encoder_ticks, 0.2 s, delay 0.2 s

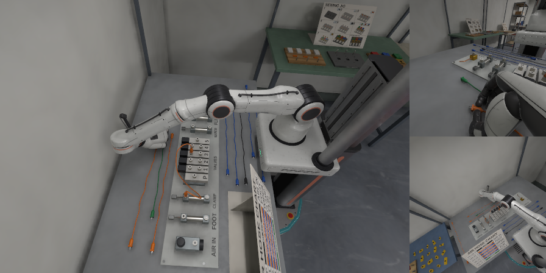R joints -12 77 44 -72 118 149, 701 -40 1, 19 -50 -84, -93 -37 1, 0, tips 24 50 154, 27 78 156, 9 61 101, -14 57 91, -30 56 82. Torso joints 558. Base. Camera 460 617 903, -2 -60 -80, -100 -5 6
1909,2924,2551,1234,3395,3747,0,24,50,154,27,78,156,9,61,101,-14,57,91,-30,56,82,558,0,0,2048

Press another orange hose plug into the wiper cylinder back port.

1915,2775,2650,1235,3402,3738,0,26,63,148,29,65,149,9,61,95,-14,58,84,-29,57,76,558,0,0,2048
